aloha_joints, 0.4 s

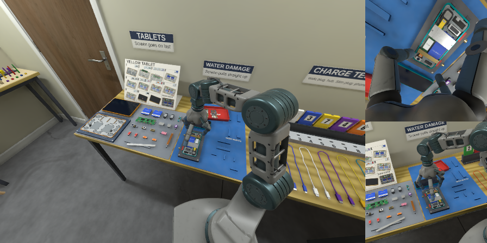R joints 48 -78 18 96 0 66 -30, 507 76 64, 0 0 -100, 49 87 0, 78, tips 0 -49 158, 124 0 138, 0 48 157, -124 0 138. Torso joints 462. Base. Camera 20 161 633, 70 -2 -72, -3 -100 0
[0.833, -1.369, 0.314, 1.679, 0.003, 1.154, -0.523, 0.49, 0.000, -0.049, 0.158, 0.124, 0.000, 0.138, 0.000, 0.048, 0.157, -0.124, 0.000, 0.138, 0.462, 0.000, 0.000, 0.000]

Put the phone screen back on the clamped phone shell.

[0.783, -1.210, 0.436, 1.493, -0.008, 1.218, 0.151, 0.51, 0.000, -0.051, 0.158, 0.124, 0.000, 0.138, 0.000, 0.050, 0.157, -0.124, 0.000, 0.138, 0.461, 0.000, 0.000, 0.000]
